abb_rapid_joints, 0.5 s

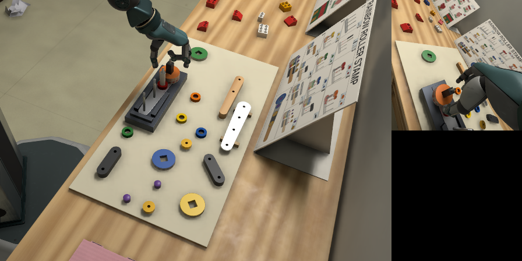R joints 10 71 120 -48 -4, 469 -61 90, -1 -4 -100, 99 -12 0, 44, tips 15 6 124, 15 87 126, 6 44 77. Torso joints 858. Base. Camera 289 -805 763, 22 59 -78, 97 -24 10
MoveAbsJ [10.2,71.5,119.9,-48.4,-3.9], vmax, fine, tool0;
g_MoveTo 44.2;
Set_thumb [14.6,6.4,124.3];
Set_index [14.7,87.2,125.5];
Set_middle [5.9,44.0,76.9];
Set_torso [858.1];
Set_base [0.0,0.0,0.0];

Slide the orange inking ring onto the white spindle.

MoveAbsJ [15.0,68.1,114.5,-39.2,-1.1], vmax, fine, tool0;
g_MoveTo 30.8;
Set_thumb [15.6,15.8,124.4];
Set_index [15.7,78.9,125.6];
Set_middle [6.2,43.1,73.9];
Set_base [0.2,0.0,0.0];
